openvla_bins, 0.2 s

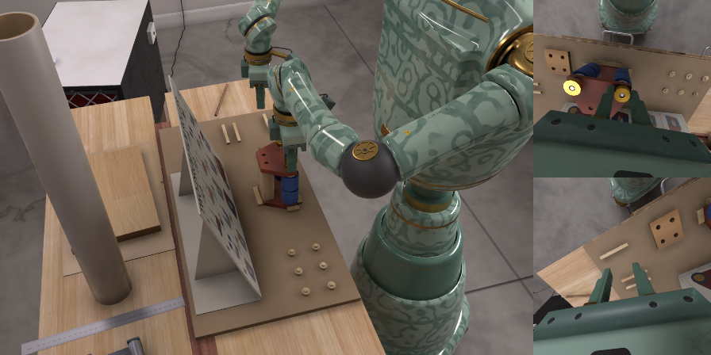R -15 -206 1424, 4 71 70, -1 70 -71, 36. L 52 -36 1197, 3 72 70, 15 68 -71, 28. Base. Camera 959, -3 -72 -70

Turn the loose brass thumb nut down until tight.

128 128 128 128 128 128 84 128 128 128 131 189 187 1 128 128 128
